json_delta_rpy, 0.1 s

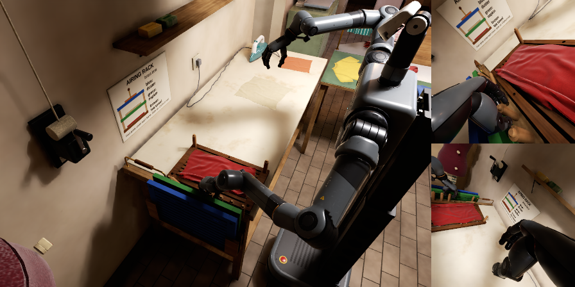R 500 -258 1261, 0 0 -100, 81 58 0, 40, tips 17 19 124, 26 75 125, 6 75 125, -15 75 121. L 520 328 916, -1 0 -100, -99 17 1, 27, tips 17 -25 123, 25 -69 125, 6 -69 125, -13 -40 67. Base. Camera 169 935 1885, 35 -64 -69, -88 -48 0

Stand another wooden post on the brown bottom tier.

{"left": {"grip": 0.22, "thumb": {"thumb_x": -0.1, "thumb_y": -5.1, "thumb_z": 0.0}, "index": {"index_x": -0.5, "index_y": 5.2, "index_z": 0.0}, "middle": {"middle_x": 0.0, "middle_y": 6.5, "middle_z": 0.0}}}
